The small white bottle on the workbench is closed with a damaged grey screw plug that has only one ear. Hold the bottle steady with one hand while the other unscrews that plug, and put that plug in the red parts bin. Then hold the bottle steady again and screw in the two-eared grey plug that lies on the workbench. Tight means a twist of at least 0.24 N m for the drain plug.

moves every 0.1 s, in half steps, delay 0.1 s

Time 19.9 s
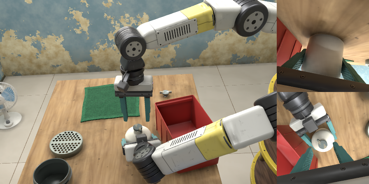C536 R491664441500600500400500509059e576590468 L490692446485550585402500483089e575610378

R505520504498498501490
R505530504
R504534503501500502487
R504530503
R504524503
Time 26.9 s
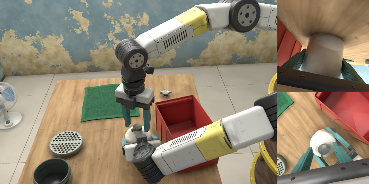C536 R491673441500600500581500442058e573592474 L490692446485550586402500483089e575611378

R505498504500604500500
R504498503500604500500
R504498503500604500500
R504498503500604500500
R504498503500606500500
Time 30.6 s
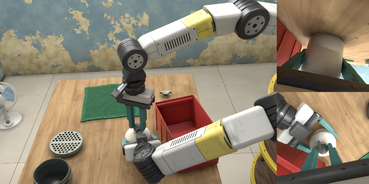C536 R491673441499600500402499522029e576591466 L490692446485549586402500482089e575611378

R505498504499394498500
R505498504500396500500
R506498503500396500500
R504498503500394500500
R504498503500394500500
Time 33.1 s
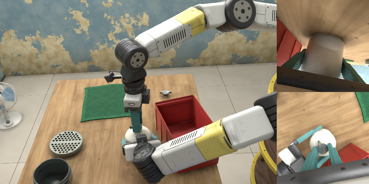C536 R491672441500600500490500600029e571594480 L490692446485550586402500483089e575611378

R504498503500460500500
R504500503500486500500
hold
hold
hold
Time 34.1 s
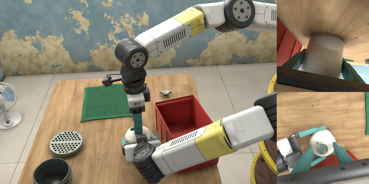C536 R491673441500600500502500600058e571594479 L490692446485550585402500483089e575611378

R505498502500604500500
R505498504500604500500
R503498501501604502500
R504498503500606500500
R505498502500606500500
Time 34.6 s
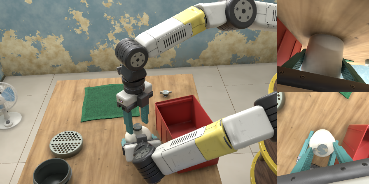C536 R491673441500600500584500554058e571593478 L490692446485550586402500483089e575611378

R504498503500604500500
R504498503500604500500
R504500503500604500500
R504498500500604500500
R504498503500606500500
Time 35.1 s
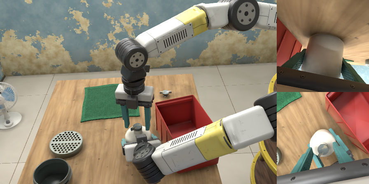C536 R491673441500600500591500459058e572592475 L490692446485550586402500483089e575611378

R504500503500606500500
R504500503500604500500
R504498503500604500500
R504498503501604502500
R505498502501604502500
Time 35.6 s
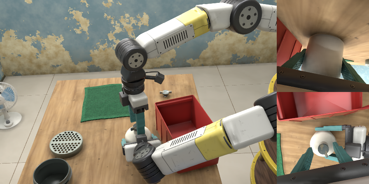C536 R491673441500600500515500401058e573592472 L490692446485550586402500483089e575611378

R505498502498604501500
R504498503498606501500
R504498503500606500500
R504498503500604500500
R502498504500604500500
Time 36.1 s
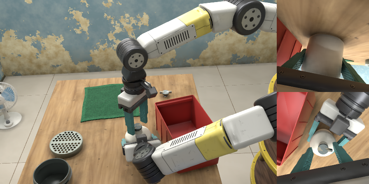C536 R491673441500600500419500442058e575591469 L490692446485550586402500483089e575611378

R504498503500604500500
R505500502500604500500
R504500503500604500500
R504498503500606500500
R504498503501606502500
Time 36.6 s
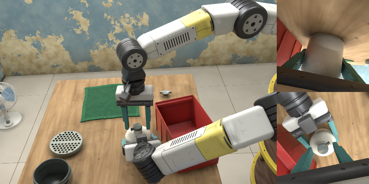C536 R491673441501600500407501536058e575592466 L490692446485550586402500483089e575611378

R504498503501602502500
R504498503498588501500
R504498503498570501500
R504498503500540500500
hold
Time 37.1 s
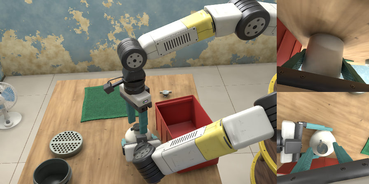C536 R491673441500600500454500589058e576592464 L490692446485550586402500483089e575611378

R504498503500502500500
R504498503501500502460
R504498503501500502460
R504498503500500500460
R504498503500500500460
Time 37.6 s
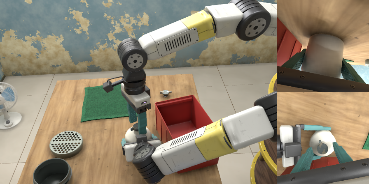C536 R492673441500600500455500589030e576591464 L490692446485550586402500483089e575611379

R502498504500500500471
hold
hold
hold
R504498503500470500500
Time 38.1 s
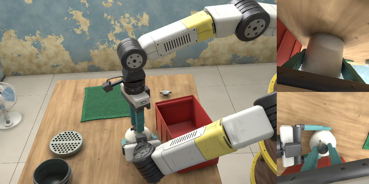C536 R491673441500600500455500589029e576592464 L490692446485550585402500483089e575611379

R504498503500440500500
R504498503500418500500
R504498503500402500500
R504498503500396500500
R504498503500396500500 L504498503498500501500
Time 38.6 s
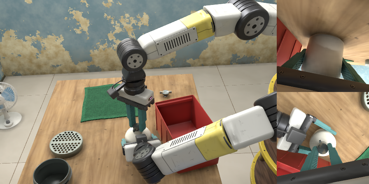C536 R491673441500600500408500540029e576591466 L490692446485549586402500483089e575611378

R504498503500394500500
R504498503500394500500
R504498503500396500500
R504498503500396500500
R504498503500394500500 L501498502
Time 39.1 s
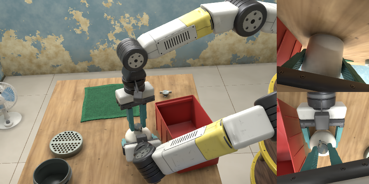C536 R491673441500600500422500437029e575591469 L491692446485550585402500482089e575610378

R505498502500394500500
R505498502500396500500
R505498502499396498500
R505498502501394497500
R505498504502394499500
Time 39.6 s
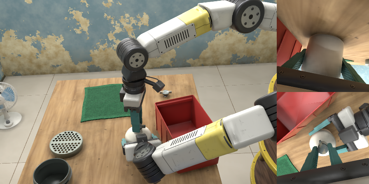C536 R491672441500600500500500400029e574591472 L491692446485550585402500482089e575610378

R506498503500396500500
R506498503500396500500
R505498504502394499500
R505498504502394499500
R505498504500396500500
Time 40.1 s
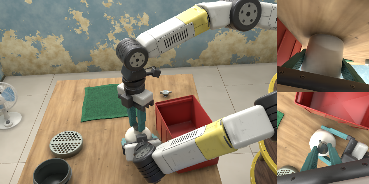C536 R491672441500600500584500446029e573592475 L490692446485550585402500482089e575610379

R505498504500396500500
R505498504500394500500
R505498504500394500500
R505498504500396500500
R504498503500396500500
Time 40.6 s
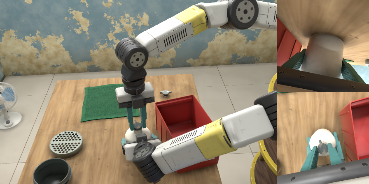C536 R491672441500600500591500541029e572593478 L490692446485550585402500482089e575610379

R504498503500394500500
R504498503501394502500
R504498503501396502500
R504498503500398500500
R503498505500410500500
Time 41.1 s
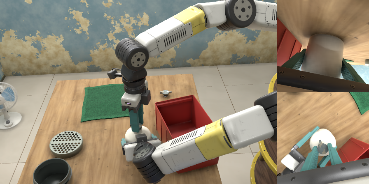C536 R491672441500600500516500599029e571594480 L490692446485550585402500482089e575610378

R502498504500428500529
R504498503500460500500
hold
R504498503500498500500
hold
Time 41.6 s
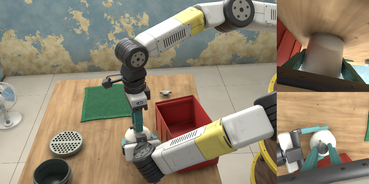C536 R491672441500600500473500596041e570595480 L490692446485550585402500482089e575610379

hold
hold
hold
R505500502500504500500
R504500503500528500500
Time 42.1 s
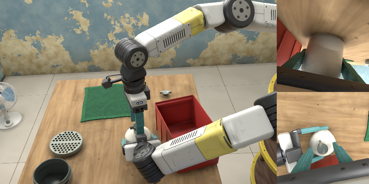C536 R491672441500600500476500597058e570595480 L490692446485550585402500482089e575610378

R504498503500558500500
R504498503500582500500
R505498502501596502500
R504498503501604502500
R504496503498606501500
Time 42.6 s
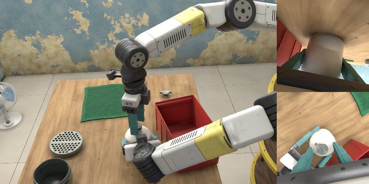C536 R491672441500600500557500582058e571593478 L490692446485550585402500483089e575610379

R504498503498604501500
R504498503500604500500
R503498501500604500500
R504498503500604500500
R504498503500604500500
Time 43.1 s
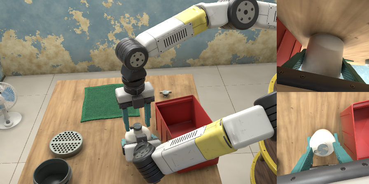C536 R491672441500600500600500497058e572592476 L490692446485550585402500483089e575610379

R504498503500606500500
R504500503500606500500
R505498502500604500500
R505498502500604500500
R504498503500604500500
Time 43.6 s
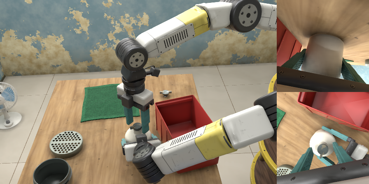C536 R492672441500600500560500420058e573591473 L490692446485550585402500483089e575610379

R504498503500604500500
R504498503500604500500
R504500503500606500500
R504500503500606500500
R504498503501604502500
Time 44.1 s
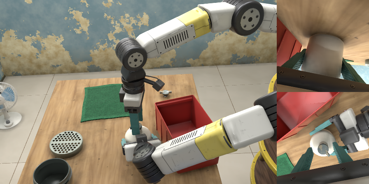C536 R491672441501600500466500406058e574592470 L490692446485550585402500483089e575610379

R504498503501604502500
R504498503498604501500
R504500503498604501500
R504498503500606500500
R505498502500606500500
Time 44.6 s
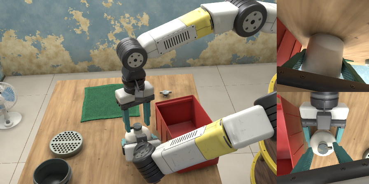C536 R491672441500600500401500488058e575591468 L490692446485550585402500483089e575610379

R504498503500604500500
R504498503500604500500
R504498503500604500500
R504498503501602502500
R504498503501590502500
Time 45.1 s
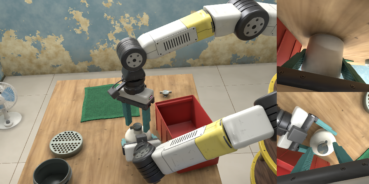C536 R491672441500600500434500575058e576592465 L490692446485550585402500483089e575610379

R504498503500570500500
R504498503500540500500
hold
hold
R504498503498500501460
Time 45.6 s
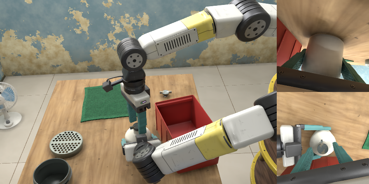C536 R491672441500600500454500589058e576592464 L490692446485550585402500483089e575610379

R504498503498500501460
R504498503500500500460
R504498503500500500460
R504498503500500500470
hold
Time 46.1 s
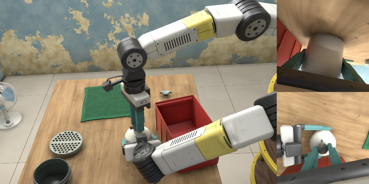C536 R491672441500600500455500589029e576592464 L490692446485550585402500483089e575610379

hold
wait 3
R504498503500470500500
R504498503500440500500
R504498503500418500500
R504498503500402500500
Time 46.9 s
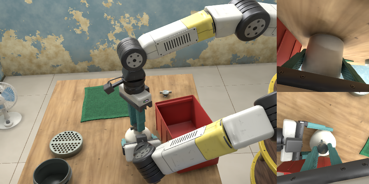C536 R491672441500600500430500572029e576592465 L490692446485550585402500482089e575610378

R504498503500396500500
R504498503500396500500
R504498503500396500500
R505498502500394500500
R505498502499394498500
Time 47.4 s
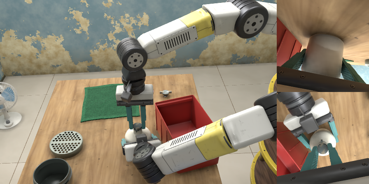C536 R491672441499600500404500472029e575591468 L490692446485550585402500482089e575610378

R505498502499396498500
R505498504499396498500
R506498503500394500500
R505498502500394500500
R505498502499396498500
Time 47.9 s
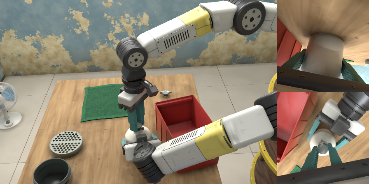C536 R491672441499600500471500404029e574590471 L491692446485550585402499482089e576610378

R506498503499396498500
R506498503500394500500
R506498503502394499500
R505498504502396499500
R505500504500396500500
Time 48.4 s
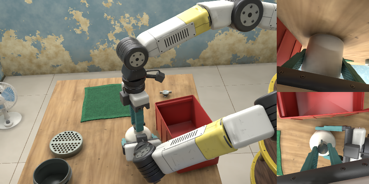C536 R491672441500600500564500423029e573591473 L490692446485550585402500483089e575610378

R505498504500394500500
R505498504502394499500
R505498504502396499500
R505498504500396500500
R505498504500394500500
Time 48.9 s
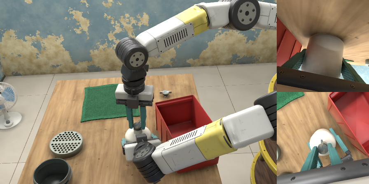C536 R491672441500600500600500502029e572592476 L490692446485550585402500482089e575610379

R505498504500394500500
R504498503500396500500
R505498504500396500500
R505498504500394500500
R505498504500394500500
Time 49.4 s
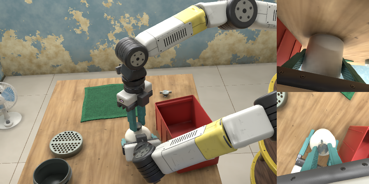C536 R491672441500600500543500590029e571593479 L490692446485550585402500482089e575610379

R504498503500398500500
R504498503500412500500
R504498503500430500529
R504498503500458500500
hold
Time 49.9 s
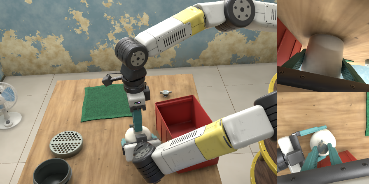C536 R491672441500600500475500597029e571594480 L490692446485550585402500482089e575610379

hold
hold
hold
R504500503500504500500
R504500503500528500500
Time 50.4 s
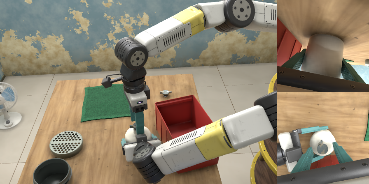C536 R491672441500600500473500596058e570594480 L490692446485550585402500482089e575610378

R505498502500558500500
R504496500501582502500
R504498503501596502500e498508496
R504498503500604500500
R503500505498606501500
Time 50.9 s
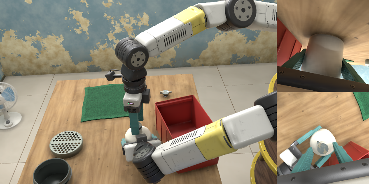C536 R491672441500600500539500592058e571594479 L490692446485550585402500482089e575610379

R503498501500604500500
R504498503500604500500
R504500500500604500500
R504496503500606500500
R504498503500606500500
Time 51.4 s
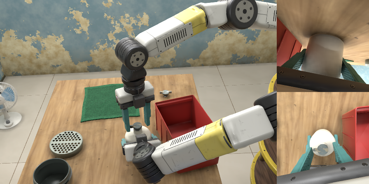C536 R491672441500600500600500507058e572593477 L490692446485550585402500483089e575610379

R505498504500604500500
R505498502500604500500
R504498503500604500500
R504500503500604500500
R504500503500604500500
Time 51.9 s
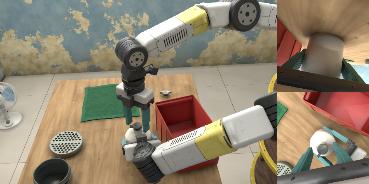C536 R491672441500600500560500420058e573592474 L490692446485550585402500483089e575610379

R505498502500604500500
R504498503500606500500
R504498503500606500500
R505498502501604502500
R504498503501604502500
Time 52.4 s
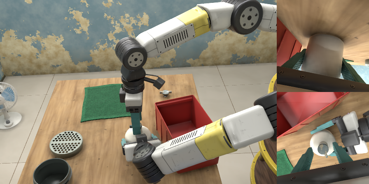C536 R491672441500600500475500403058e574591471 L490692446485550585402500483089e575610379

R504498503498604501500
R504498503498604501500
R504498503500606500500
R503498501500606500500
R503498501500604500500
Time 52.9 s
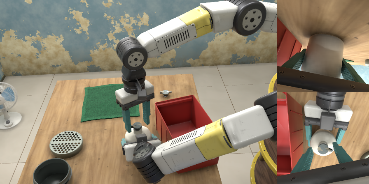C536 R491672441500600500405500468058e575591468 L490692446485550585402500483089e575610379

R504498503500604500500
R505500504500604500500
R504500503501604502500
R504498503501602502500
R505498502500590500500
